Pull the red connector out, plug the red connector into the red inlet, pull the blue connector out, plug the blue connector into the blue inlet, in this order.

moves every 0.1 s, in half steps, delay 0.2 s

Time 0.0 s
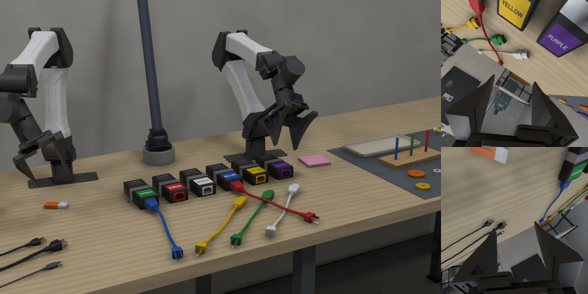C520 R396653621547581466583471547075 L545655678519570432574536557075

hold
L499496492502496497500
L497490481503488492500
L474486460505486489500
L448478434504490483500
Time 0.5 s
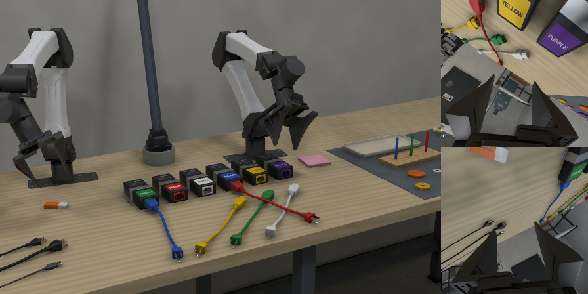C520 R396653621547581466583471547075 L545655678519571432574535557075

L424476417502496480500
L405482409502502480477
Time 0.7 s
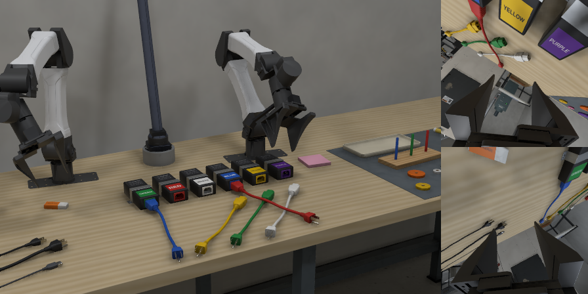C520 R396653621547581466583471547075 L541656676519573434576532557075

L399496410505506482500
L394510414509510484500
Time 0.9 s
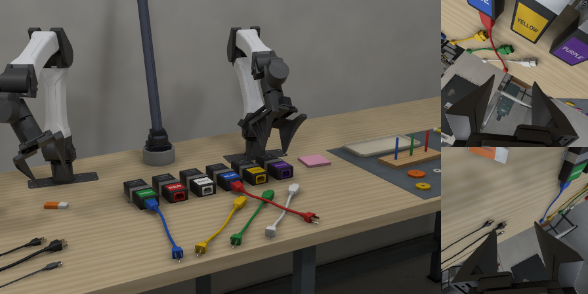C520 R396653621547581466583471547075 L533656671518574436580527554075

L408526433515510486500
L432544462522508489500
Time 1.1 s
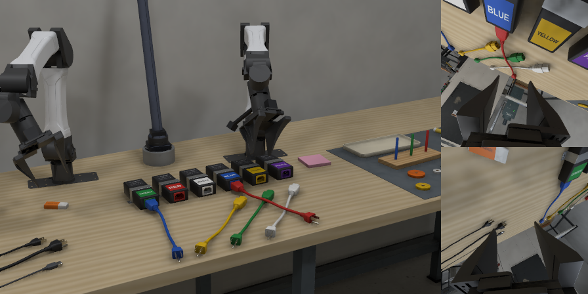C520 R396653621547581466583471547075 L524657666518577438584521550052

L454546485523504494500
L471538499520504499500
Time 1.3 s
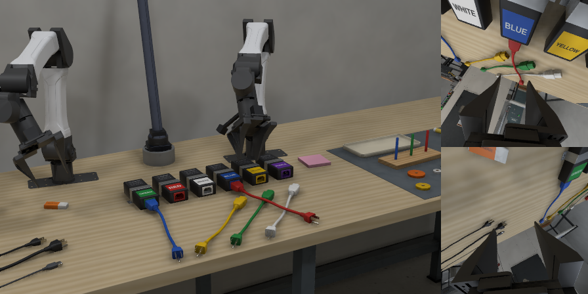C520 R396653621547581466583471547075 L516660661517580442588515546052

L482522502513502502500
hold
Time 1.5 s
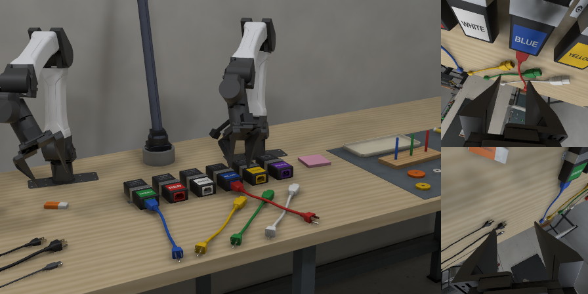C520 R396653621547581466583471547075 L512664660517583447589510545052

L487500501
hold
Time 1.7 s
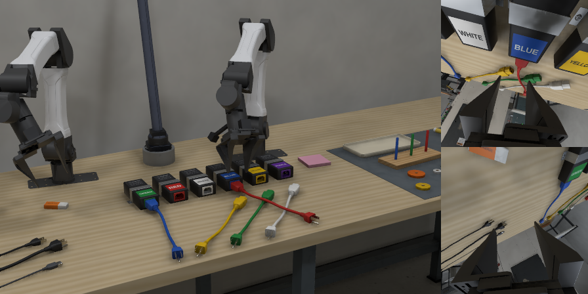C520 R396653621547581466583471547075 L512666661517584449589509545052

hold
L498512503507496500500
L511532512513488495500
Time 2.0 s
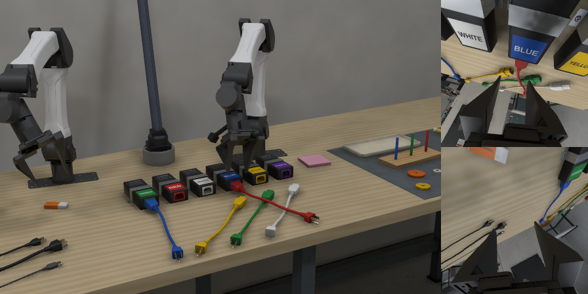C520 R396653621547581466583471547075 L512666661517584449589509545052

L517554517520484492500
L518568520527484490500
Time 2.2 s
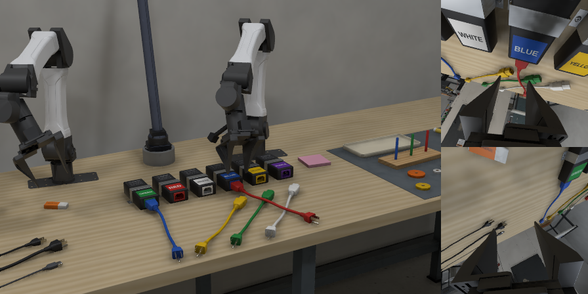C520 R396653621547581466583471547075 L512667661518585450589508545052

L509568516525488493500
L494558505519494501500
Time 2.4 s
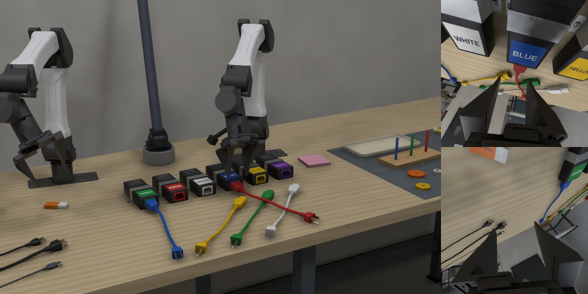C520 R396653621547581466583471547075 L513671661520587455588505548052

L490542498511496505500
L487528494
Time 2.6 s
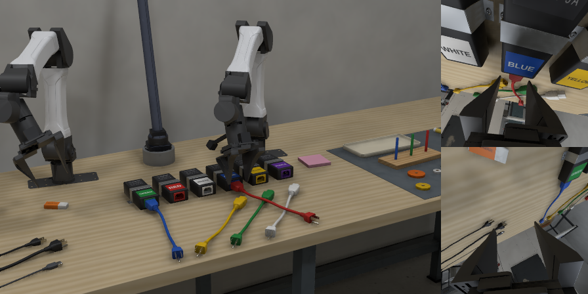C520 R396653621547581466583471547075 L513676662522589461587500550052

hold
L490512490498498506500
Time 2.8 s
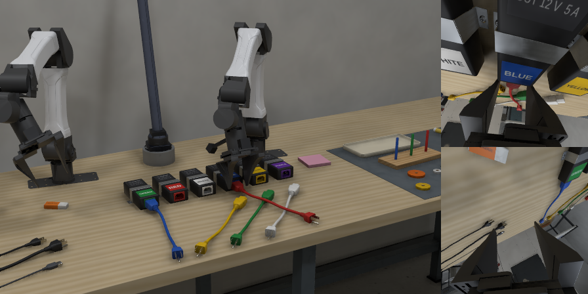C520 R396653621547581466583471547075 L513678663522590464587499550052

hold
L493508493499498504460
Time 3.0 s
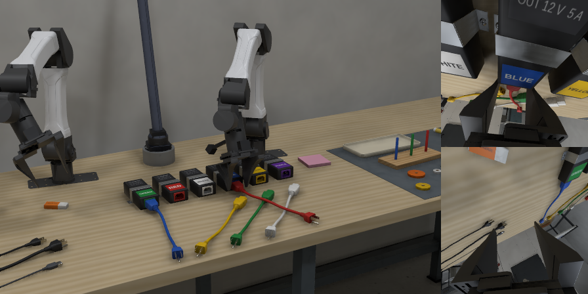C520 R396653621547581466583471547075 L512679663522590463587499550052

L493508493499498504460
L493508493499498504460
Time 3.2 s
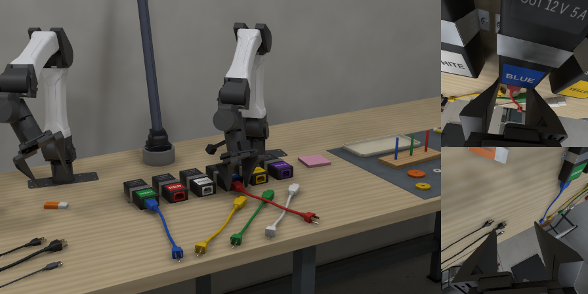C520 R396653621547581466583471547075 L512679663522590463587500550052

L493508493499498504470
hold
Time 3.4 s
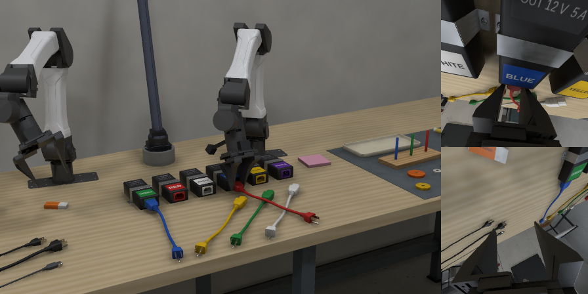C520 R396653621547581466583471547075 L512679663522590463587499550027

hold
L499494477490498500500
L509476452478494497500
L532450395452484488500
L562412328419472480500
L604334250377452473500
L635270196348436467500
L609318232374452471500
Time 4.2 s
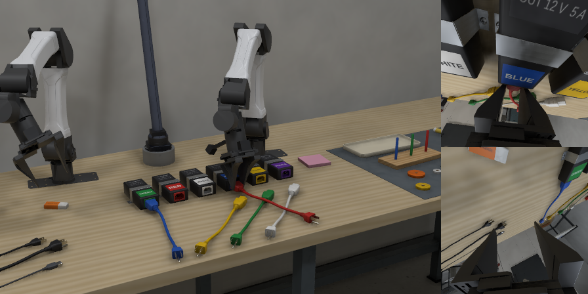C520 R396653621547581466583471547075 L513679662523590463586499551027

L571386294411472477500
L531430375446488487500
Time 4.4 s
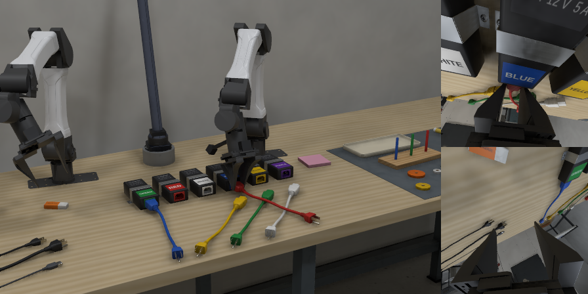C520 R396653621547581466583471547075 L515678658524588460585501553027

L462510530512516504500
L450562599544522507500
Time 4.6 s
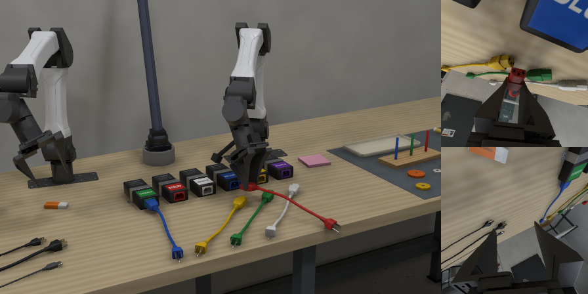C520 R396653621547581466583471547075 L522666638535570438579514560027

L465558595543518505500
hold
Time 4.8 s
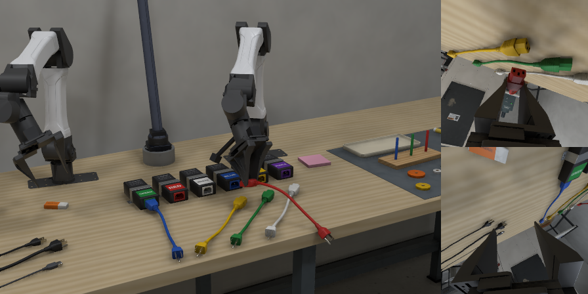C520 R396653621547581466583471547075 L518669642530575441582510556027

hold
hold
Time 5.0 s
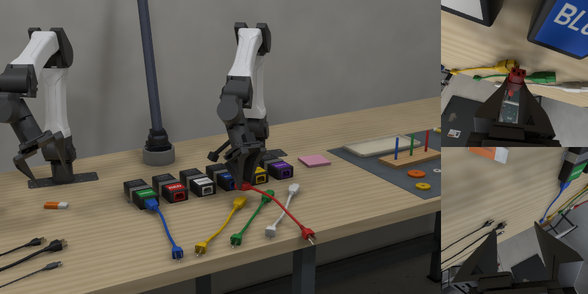C520 R396653621547581466583471547075 L516673648528580447584506554027

L510464514500504490500
L523422509492504480500
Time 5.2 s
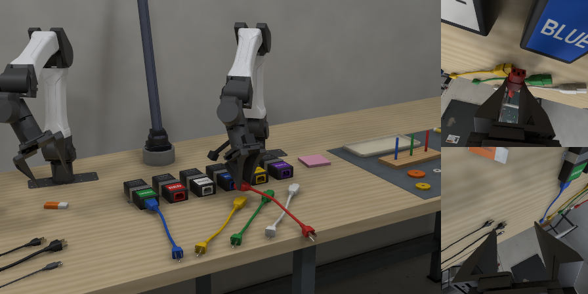C520 R396653621547581466583471547075 L516673648528581448584506554027

L532372513486506471500
L535328512478506465500
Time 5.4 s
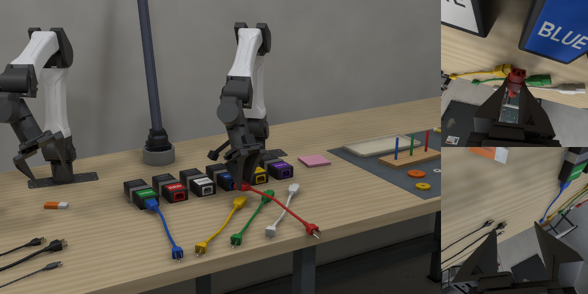C520 R396653621547581466583471547075 L516672650529581449584504553027

L522306500472504466500
L501316496472500471500
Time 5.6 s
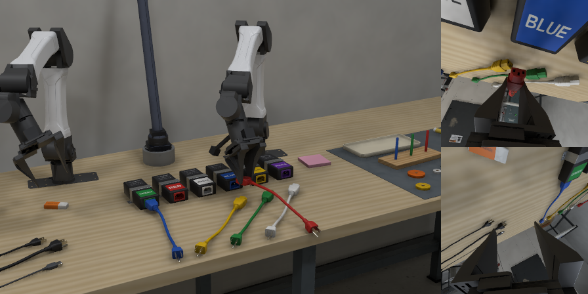C520 R396653621547581466583471547075 L518663650532577445585501552027

L463372479483496476500
L427432461493492483500
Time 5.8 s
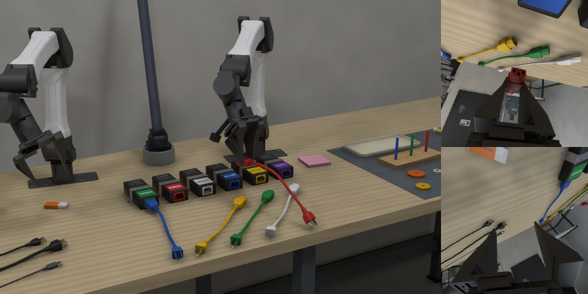C520 R396653621547581466583471547075 L517648648535570437586502551027

L399482446500490490500
L381520436505490493500
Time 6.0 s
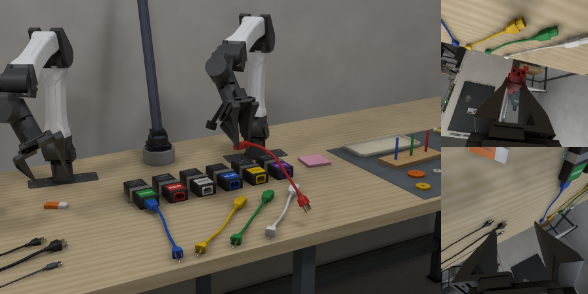C520 R396653621547581466583471547075 L512639646537565433587502549027

L376538440508492499500
L373542445508494506500
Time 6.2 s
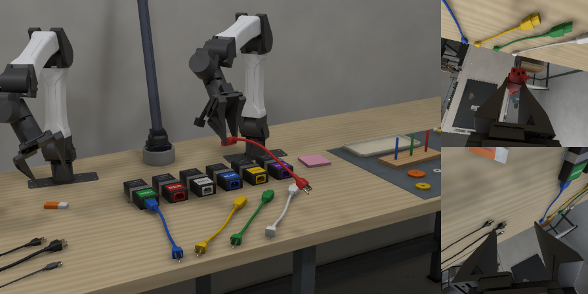C520 R396653621547581466583471547075 L502640640537565434587500549027

L380560452510496517500
L393588464514498525500
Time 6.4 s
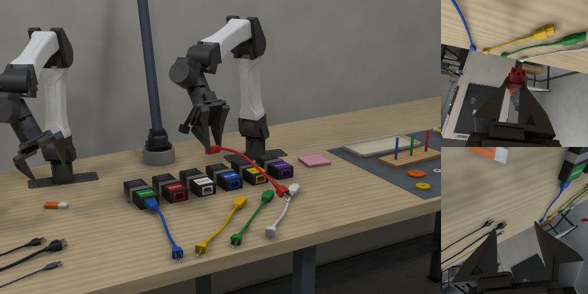C520 R396653621547581466583471547075 L492643635537567436587499549027

L426622487525498527500
L459646503532496525500
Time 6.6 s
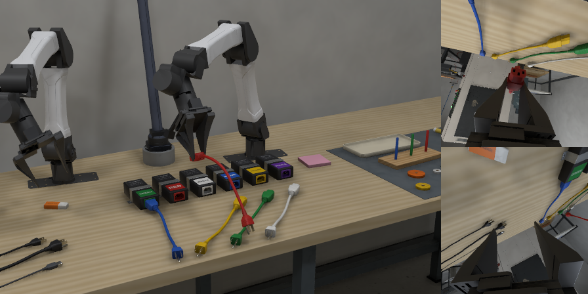C520 R396653621547581466583471547075 L484647632534570437587502549027

L476644510532494520500
L491636513530494516500
